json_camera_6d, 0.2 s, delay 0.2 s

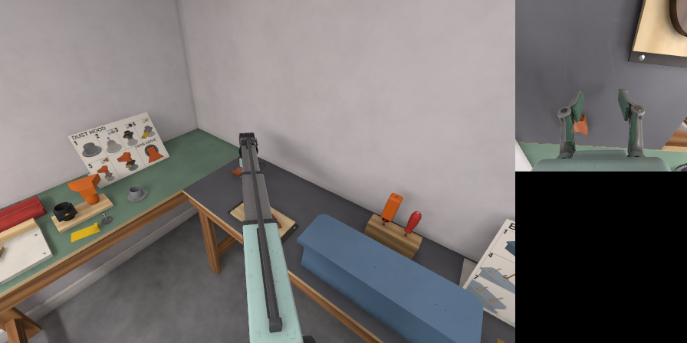R -49 36 1224, 0 80 59, -55 50 -67, 57. Base. Camera 822, 0 -80 -60
{"arm": {"position": [-0.049, 0.036, 1.224], "rotation": [0.835, 0.326, -0.443, -0.550, 0.497, -0.671], "gripper": 0.057}, "base": [0.000, 0.000, 0.000]}

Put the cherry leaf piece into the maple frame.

{"arm": {"position": [-0.093, -0.021, 1.304], "rotation": [0.841, 0.321, -0.435, -0.541, 0.500, -0.676], "gripper": 0.070}, "base": [0.000, 0.000, 0.000]}
